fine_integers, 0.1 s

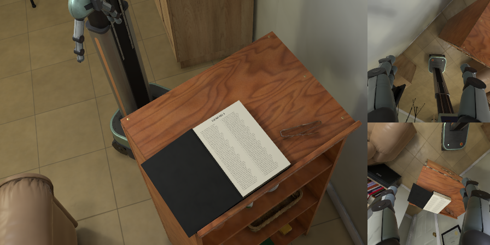R 365 -485 1456, 0 0 -100, 0 100 0, 126, tips 0 -75 146, 12 74 147, -12 74 147. L 659 236 1456, 0 0 -100, 0 -100 0, 126, tips 0 75 145, 12 -74 147, -12 -74 147. Camera 1000 -1010 2176, -35 44 -82, 87 49 -11
36457,-48539,145613,11,-31412,-13,12610,0,-7487,14560,1152,7360,14675,-1152,7360,14675,65922,23627,145627,-31406,-1,49,12610,0,7516,14543,1152,-7410,14652,-1151,-7410,14652

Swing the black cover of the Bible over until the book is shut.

36459,-48579,145603,11,-31412,-13,12610,0,-7487,14560,1152,7360,14675,-1152,7360,14675,65972,23629,145611,-31406,-1,49,12610,0,7516,14543,1152,-7410,14652,-1151,-7410,14652
